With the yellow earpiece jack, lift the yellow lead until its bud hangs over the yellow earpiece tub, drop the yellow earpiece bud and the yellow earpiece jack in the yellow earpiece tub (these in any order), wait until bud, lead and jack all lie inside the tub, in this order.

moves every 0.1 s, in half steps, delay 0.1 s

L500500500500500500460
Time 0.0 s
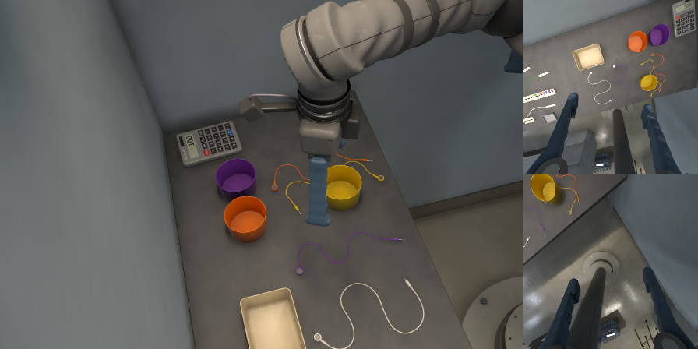C554 R600686448500600500523500597124e664621502 L507668365500600500523500597124e574627408

L499508506500500500460
L495518517500502500460
L488544541500506500460
L479572567500510500460
L473598589500512500461
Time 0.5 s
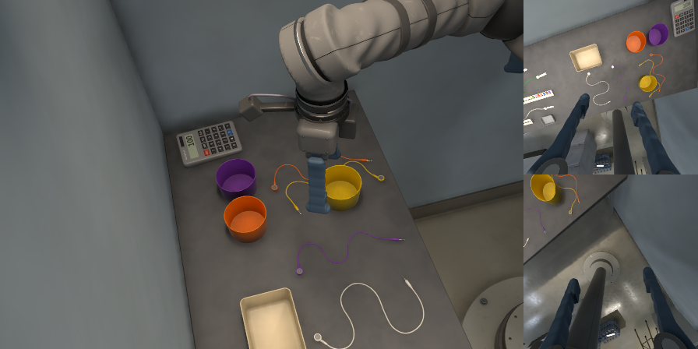C554 R600686448500600500523500597124e664621502 L506671368500600500525500597083e574629409

L470614598500514500500
L471622600500516500500
L472626597500516500500e513604519
L472628595502516500500
L473630591502514500500
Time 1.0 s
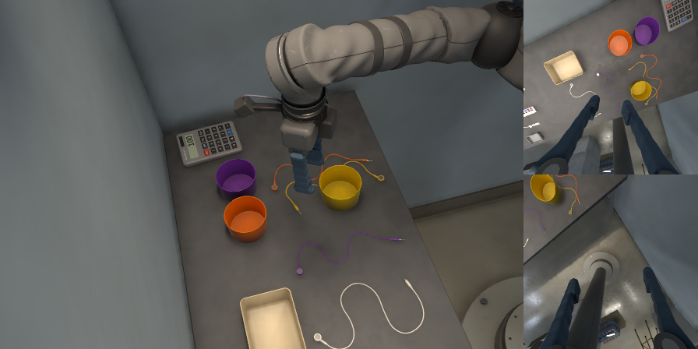C554 R600686448500600500523500597124e664621502 L501694387501600499534501594045e576648414

L474634585502514502500
L477636581502514502500
L478640575502516502500
L479644569502516502500e503590482
L481648560502516500500
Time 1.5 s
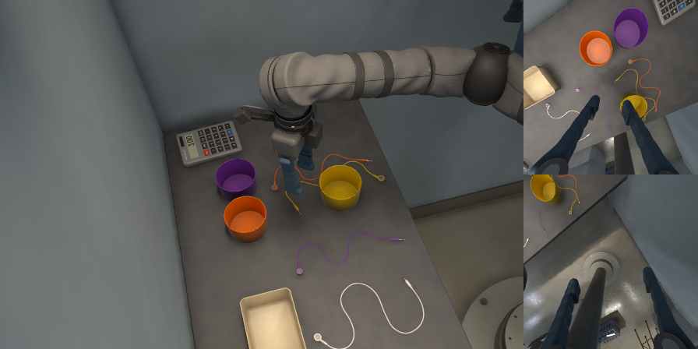C554 R600686448500600500523500597124e664621502 L496720403501600499543501590045e577668414

L484652552502514502500
L489634539502512502500
L491604525502510502500
L495566513
hold
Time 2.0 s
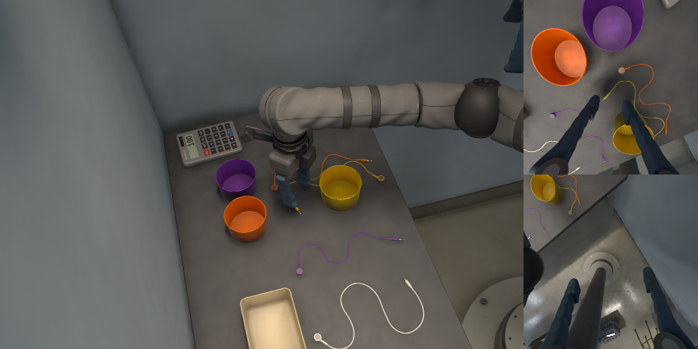C554 R600686448500600500523500597124e664621502 L494746412501600499551500586045e577683409

hold
hold
hold
L502516498
L505530497
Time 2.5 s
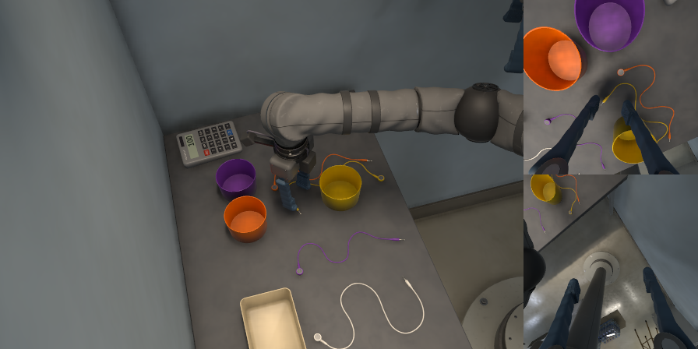C554 R600686448500600500523500597124e664621502 L494749412500600500552500585045e577685408

L505540495
L503538496
L500532498
L500526500502502500500
hold
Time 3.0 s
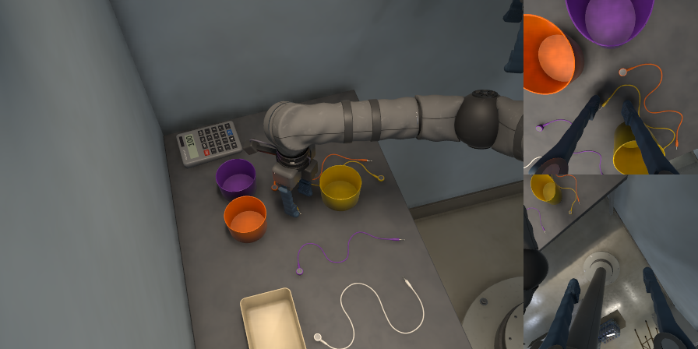C554 R600686448500600500523500597124e664621502 L494755412500600500552500585045e577689407

hold
L500508500500500500500
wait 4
L500508500500500500490
L500508500500500500490
L500508500500500500490
hold
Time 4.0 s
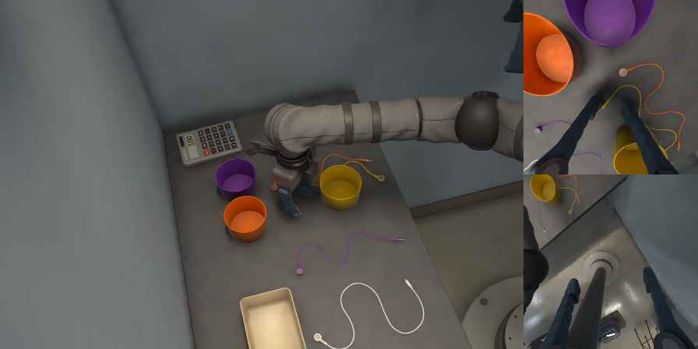C554 R600686448500600500523500597124e664621502 L494756412500600500552500585044e578689406

L500508500500500500490
L498508500500500500490
L498508500500500500490
L498506498500500500478
hold
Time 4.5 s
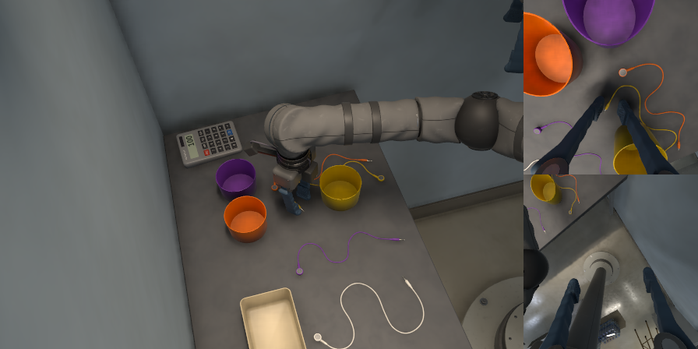C554 R600686448500600500523500597124e664621502 L494756412500600500553500585022e577689406

L500504500
L502502502500500500497
hold
hold
L500500500
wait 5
Le500480510
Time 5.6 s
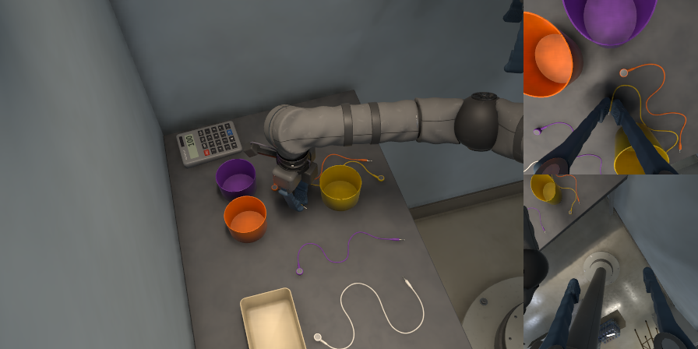C554 R600686448500600500523500597124e664621502 L494757412500600500553500585003e577689406

Le498460520
Le497442526
Le493434525
L500500500e492432521
Le489432516
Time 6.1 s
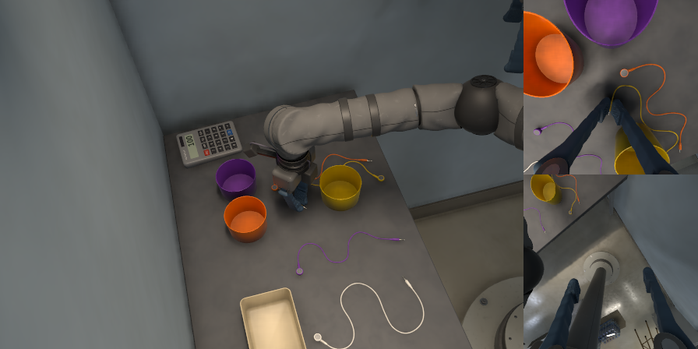C554 R600686448500600500523500597124e664621502 L494757411500600500552500585003e577682409

Le488432512
Le484432507
Le483432503
Le480432498
Le479432494
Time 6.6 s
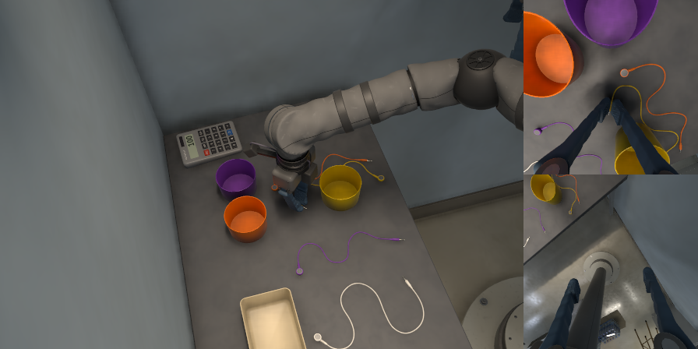C554 R600686448500600500523500597124e664621502 L494757411500600500553500585003e574669412

L500498502e477436490
L502490502e483446491
L501476504e491454496
L503452507502500498500
L510430512503500494500
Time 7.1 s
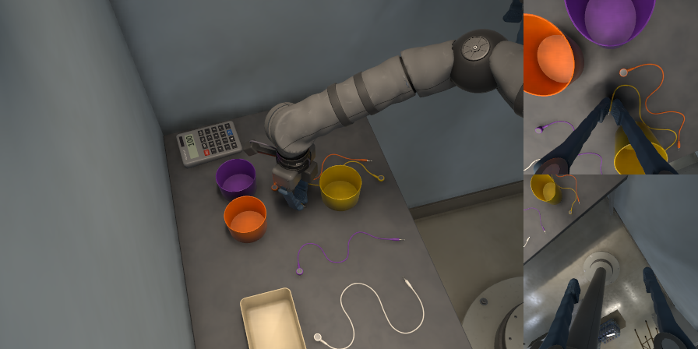C554 R600686448500600500523500597124e664621502 L494755412500600500553500585003e571657410

L522404524506500491500
L540388536507500485500
L561384544510500479500e523416510
L581390546513500474500
L598400544514500468500
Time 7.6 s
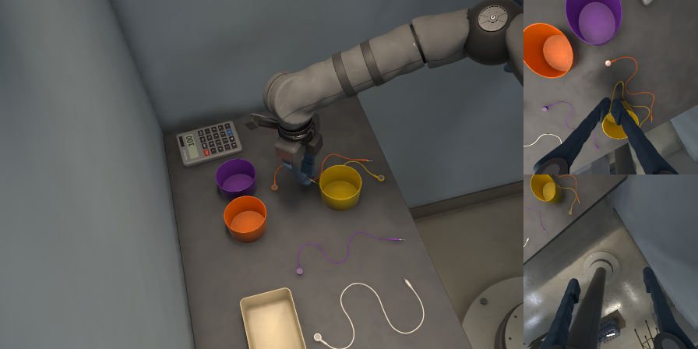C554 R600686448500600500523500597124e664621502 L501736417507600505552492585003e574645413

L611408539516500466500
L620414532517500464500
L624416525517500464500e538418501
L625416517514500466500e539416497
L623412508514500468500
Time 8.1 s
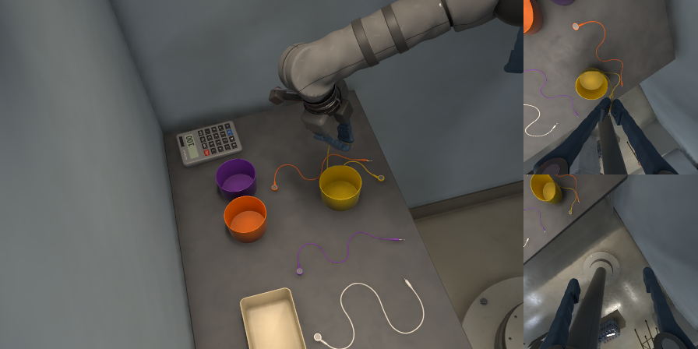C554 R600686448500600500523500597124e664621502 L523718423528595515548473583003e582629415

L614404501511500472500e545408486
L600400496510500477500e540394469
L574404495507500483500e530398459
L547410497e519408453
L525416498e512430457
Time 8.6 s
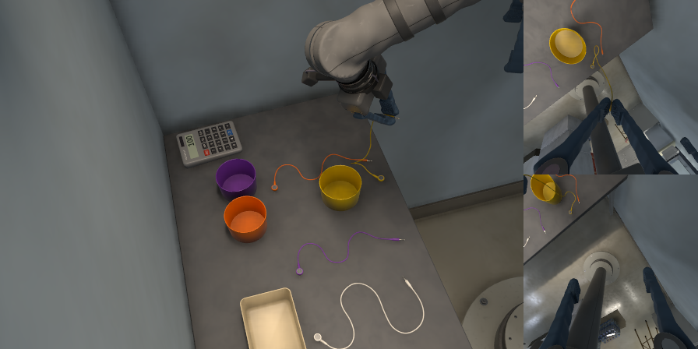C554 R600686448500600500523500597124e664621502 L542700423541589522543460581003e591610411

L510418500
L504418499
L500420500
L500422500
L498422500e507464473
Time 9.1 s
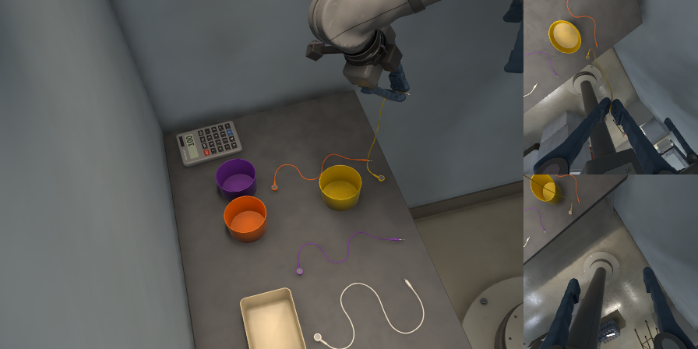C554 R600686448500600500523500597124e664621502 L544684423543588522543459581003e594598405

L500420500
L500414500
L498408500
L494408497
L487416494
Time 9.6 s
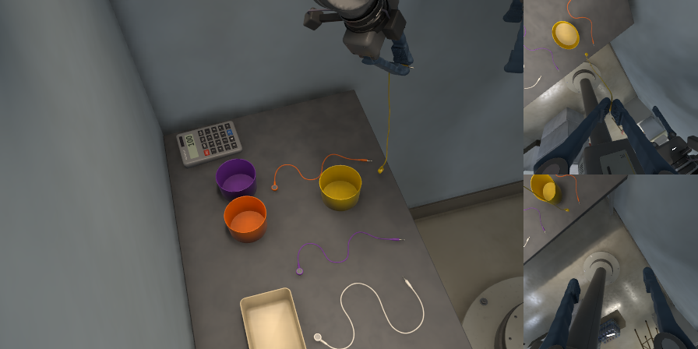C554 R600686448500600500523500597124e664621502 L544667423543588522543459581003e597591400

L481432492
L474452489
L466470488
L459484482e458512484
L451494481e453520489
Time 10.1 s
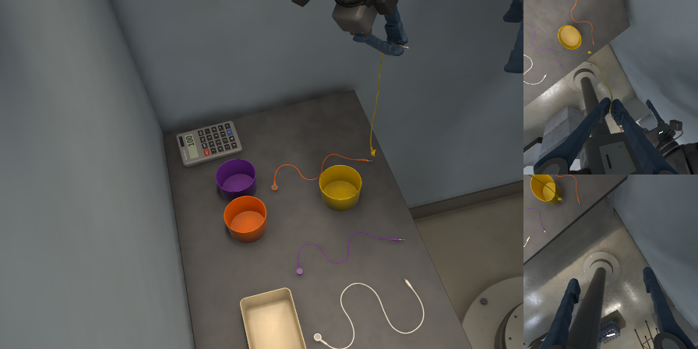C554 R600686448500600500523500597124e664621502 L539656421543588522543459581003e594588394

L445498478e447526488
L441500477e445530488
L443500477e445530488
L447500478500500500500e450528485
L455502481
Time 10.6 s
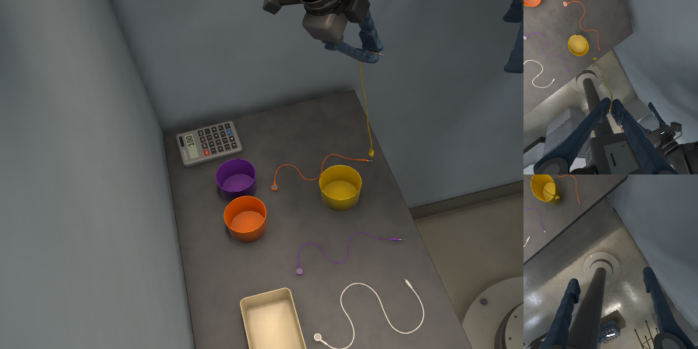C554 R600686448500600500523500597124e664621502 L529655417543587522542459581003e584592392

L462500483
L470500486
L477500492
L483500495
hold
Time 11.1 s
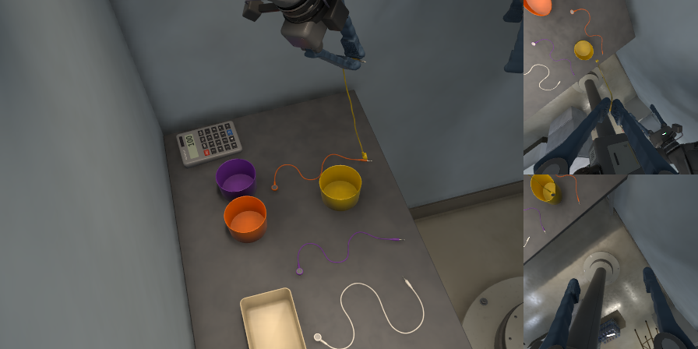C554 R600686448500600500523500597124e664621502 L522655414543587522542459581003e576596388

L494500499
hold
hold
hold
hold
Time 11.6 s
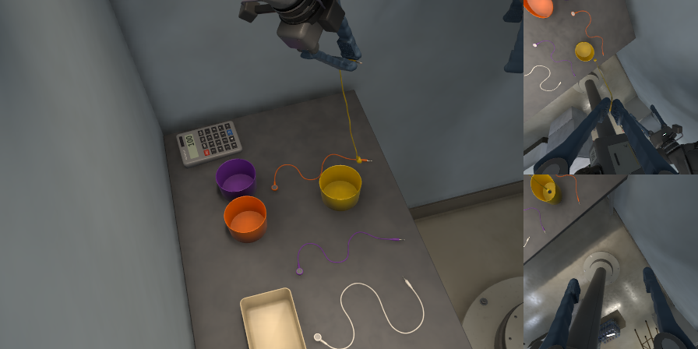C554 R600686448500600500523500597124e664621502 L521655414543587522543459581003e575597388

hold
hold
hold
hold
hold
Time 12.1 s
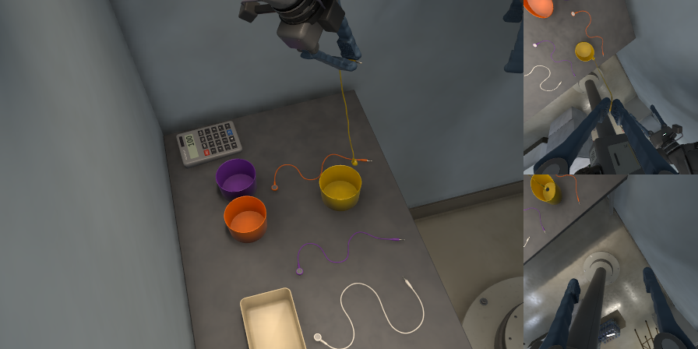C554 R600686448500600500523500597124e664621502 L521655414543587522543459581003e575597388

hold
hold
hold
hold
hold
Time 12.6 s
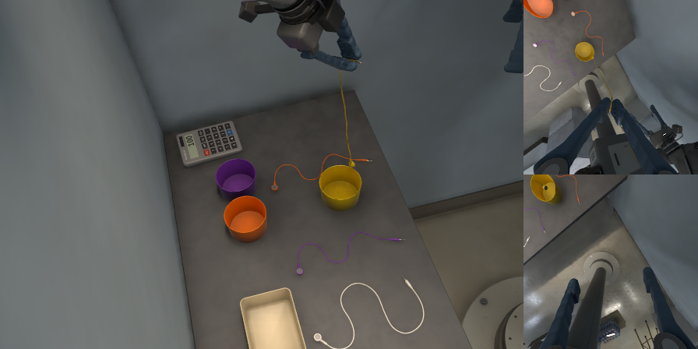C554 R600686448500600500523500597124e664621502 L521655414543587522543459581003e575597388

hold
hold
hold
hold
hold
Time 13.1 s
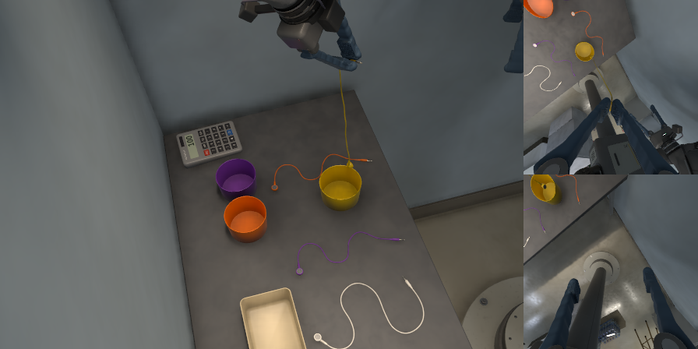C554 R600686448500600500523500597124e664621502 L521655414543587522543459581003e575597388

hold
hold
hold
hold
hold
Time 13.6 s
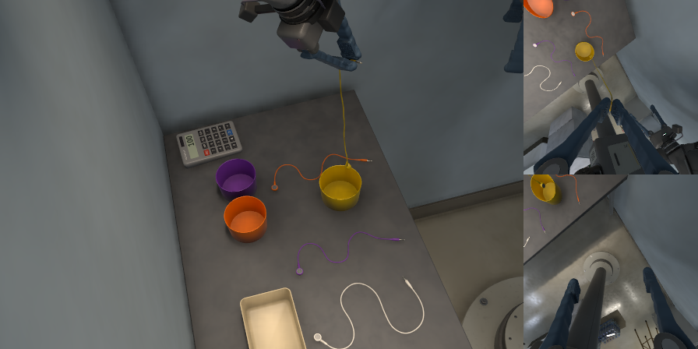C554 R600686448500600500523500597124e664621502 L521655414543587522543459581003e575597388

hold
hold
hold
hold
hold
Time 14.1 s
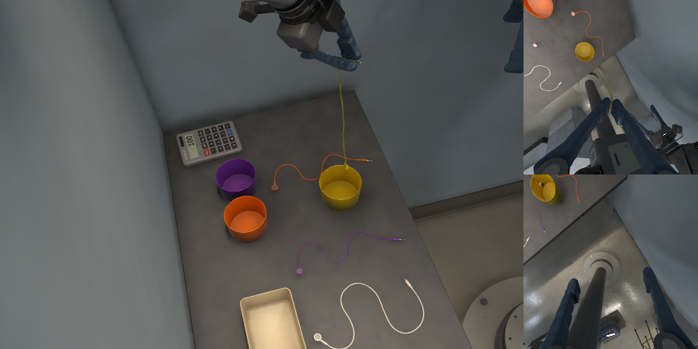C554 R600686448500600500523500597124e664621502 L521655414543587522543459581003e575597388

hold
hold
hold
hold
hold
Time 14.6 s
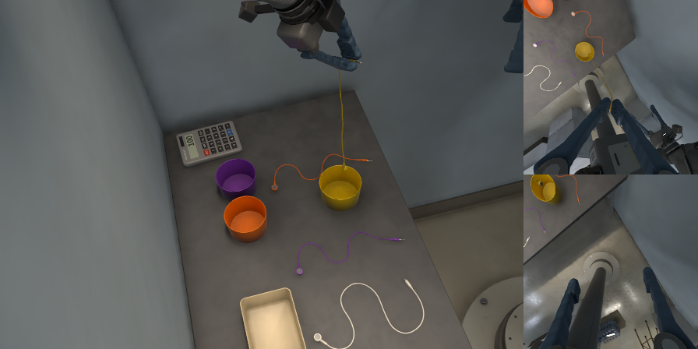C554 R600686448500600500523500597124e664621502 L521655414543587522543459581003e575597388

hold
hold
hold
hold
hold
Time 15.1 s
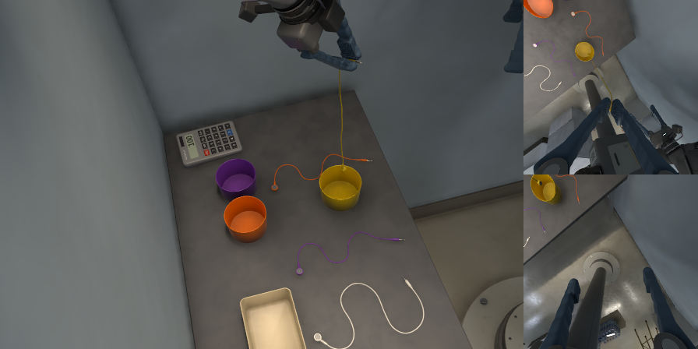C554 R600686448500600500523500597124e664621502 L521655414543587522543459581003e575597388

hold
hold
hold
hold
hold
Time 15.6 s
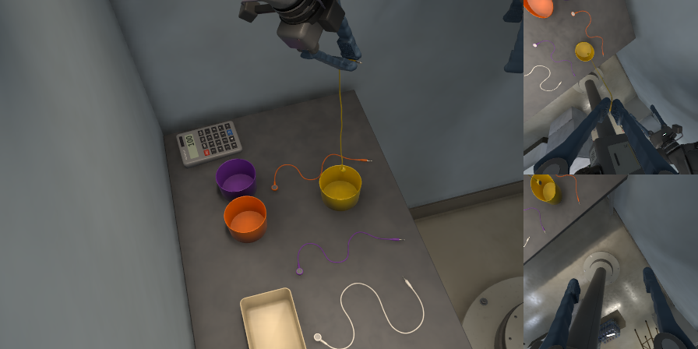C554 R600686448500600500523500597124e664621502 L521655414543587522543459581003e575597388

hold
Le498492487
Le496486479
L500506498
L499530492
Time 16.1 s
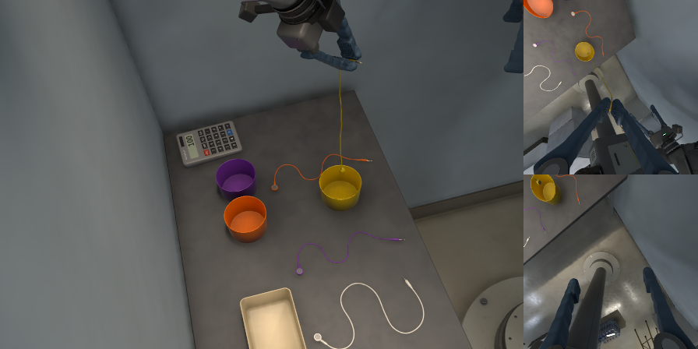C554 R600686448500600500523500597124e664621502 L521655414543587522542459581003e575596386

L499558486e501522529
L498580479e501540547
L498588475e501546551
L502590466
L507590452
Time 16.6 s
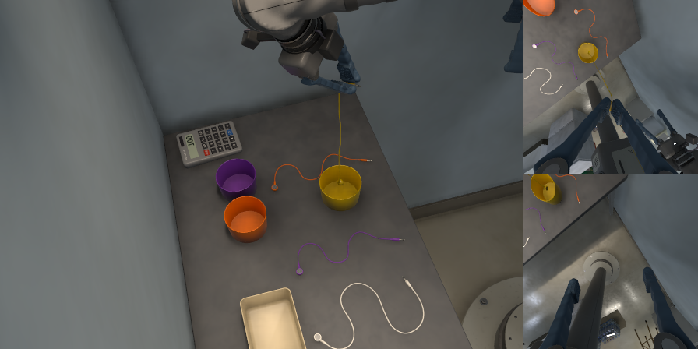C554 R600686448500600500523500597124e664621502 L520668411544587522542459581003e575600391

L514588423498500502500
L520582402497500504500
L523576398497500506500e504500503
L531568418497500506500
L568554482
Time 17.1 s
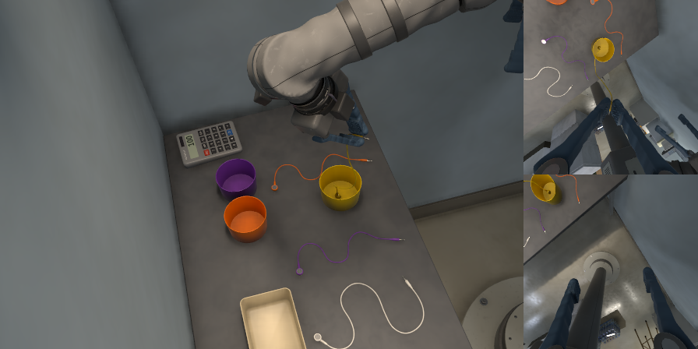C554 R600686448500600500523500597124e664621502 L523684395542588522543460581003e575603395

L602542551495502503500e590494574
L601532623e606506589
L566528661495502503500e582514572
L499528673498500502500e527548552
L439528664e467572526
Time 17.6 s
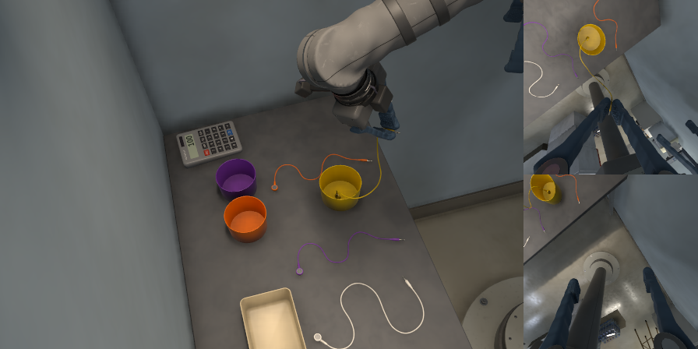C554 R600686448500600500523500597124e664621502 L538692410540590519545463581003e589604406

L385526625e410590493
L350526576502498502500
L336526506e356606433
L343528445501498504500
L380530388
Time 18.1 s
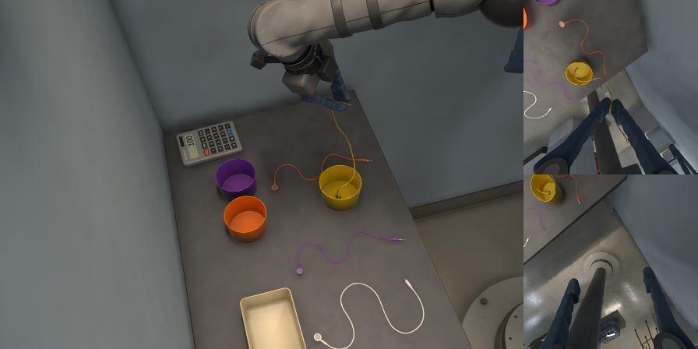C554 R600686448500600500523500597124e664621502 L516697429540590518545464582003e573620405

L426530352
L489528339e489466470
L546526348499500504500e530438503
L604526387499500504500e570426541
L643526433e597434569
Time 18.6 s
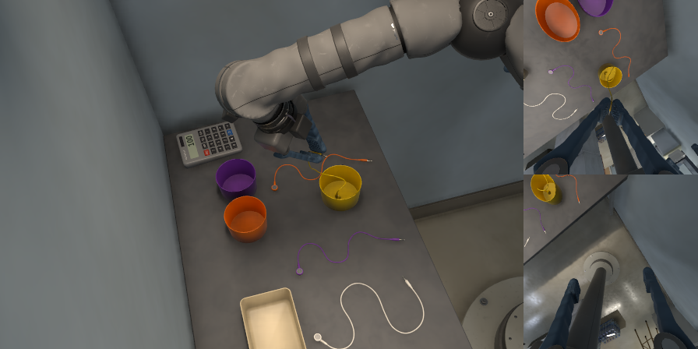C554 R600686448500600500523500597124e664621502 L507703402538590520545464582003e562623394

L653526496e614454586
L645526549496502501500e619470585
L610526600e605496580
L567526632e580514564
L508526646498500500500e531536540
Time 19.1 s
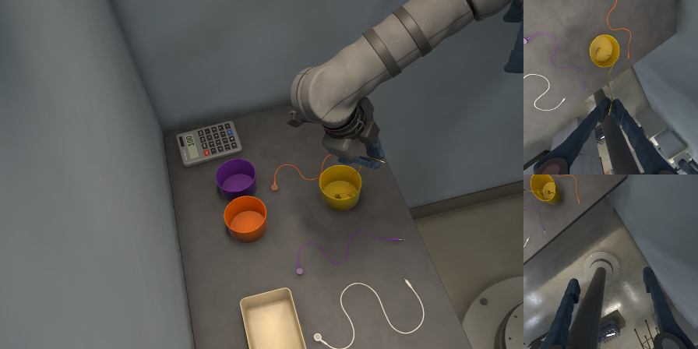C554 R600686448500600500523500597124e664621502 L533708405536591519546465582003e582614409

L456528638498500500500e483554515
L407528607e435568488
L376528565500500502500e400578459
L364528507e385574438
L370528458501498504500e391570429
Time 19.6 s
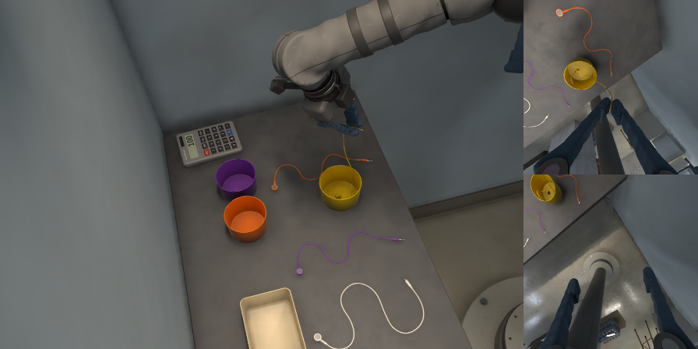C554 R600686448500600500523500597124e664621502 L522713427536592516546467582003e579625412

L401528410e420552440
L439528381501498504500e451524456
L493528373e488490486
L541528379e519468510
L583526412499500504500e552458538
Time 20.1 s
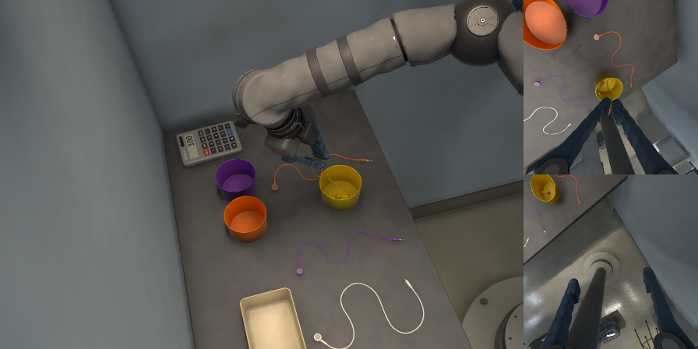C554 R600686448500600500523500597124e664621502 L508719410535592517546467582003e564633401

L611526447e573460556
L623526496e588466565
L617526540496502501500e592480566
L589526581e582500562
L553526608496500501500e565520553
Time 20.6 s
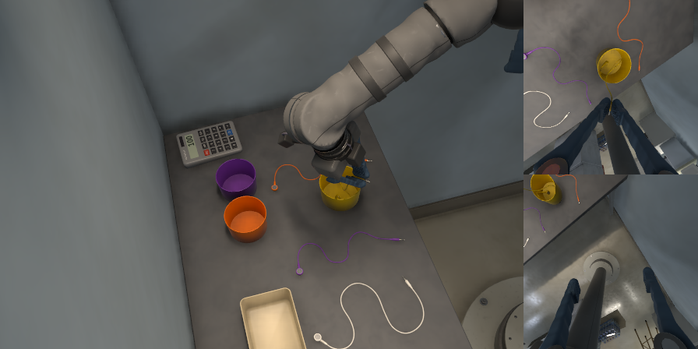C554 R600686448500600500523500597124e664621502 L528724405532593517547468582002e577626411

L505528617
L465528610
L426528582500500502500
L403528549
L400528502
